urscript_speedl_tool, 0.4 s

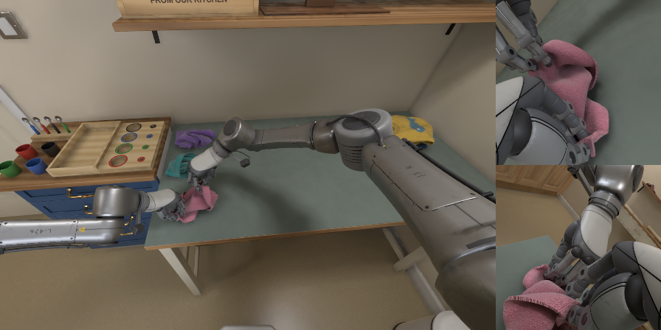R -156 567 450, -18 98 5, -89 -14 -43, 0, tips 19 50 132, 31 62 136, 6 62 136, -12 55 131. L -249 641 370, 3 100 3, -69 4 -72, 0, tips 18 -49 131, 25 -64 136, 6 -63 135, -11 -58 132. Base. Head 0 46. Camera 1442, 0 72 69, 100 0 0

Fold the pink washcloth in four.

speedl(in_tool([0.011, -0.055, -0.101, 0.00, -0.08, 0.12]), a=5) # right
rq_move(255) # right
set_thumb([0.000, 0.000, 0.000]) # right
set_index([0.000, 0.000, 0.000]) # right
set_middle([0.000, 0.000, 0.000]) # right
set_ring([0.000, 0.000, 0.000]) # right
speedl(in_tool([0.009, -0.039, -0.139, 0.13, -0.07, 0.42]), a=5) # left
rq_move(255) # left
set_thumb([0.000, -0.005, -0.001]) # left
set_index([0.000, 0.005, -0.001]) # left
set_middle([0.000, 0.000, 0.000]) # left
set_ring([0.000, 0.000, 0.000]) # left
set_base([0.000, 0.000, 0.000])
set_head([0.00, 0.00])
